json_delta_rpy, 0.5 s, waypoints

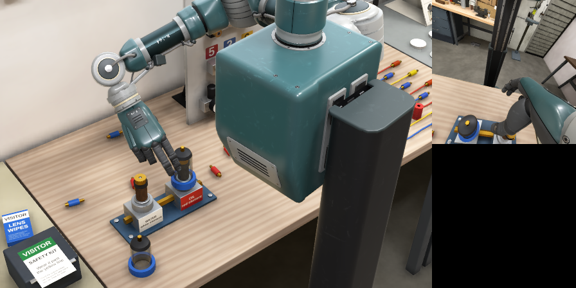R 378 -1 202, -12 -31 -94, -94 35 0, 73, tips 15 2 125, 24 91 126, 6 91 126, -10 40 66, -21 40 59. Base. Camera -480 708 1136, 55 -55 -63, -71 -71 1

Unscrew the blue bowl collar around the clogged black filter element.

{"arm": {"position": {"x": 17.8, "y": -44.3, "z": 4.2}, "rotation": {"roll": -4.9, "pitch": 1.8, "yaw": -56.5}, "thumb": {"thumb_x": 0.1, "thumb_y": 0.1, "thumb_z": 0.0}, "index": {"index_x": -0.3, "index_y": -0.4, "index_z": -0.1}, "middle": {"middle_x": 0.0, "middle_y": 0.2, "middle_z": 0.0}, "ring": {"ring_x": -0.1, "ring_y": -0.1, "ring_z": -0.5}, "little": {"little_x": 0.3, "little_y": 0.0, "little_z": 0.1}}, "base": {"forward": 0.1, "left": 0.2, "turn_left": 0.0}}
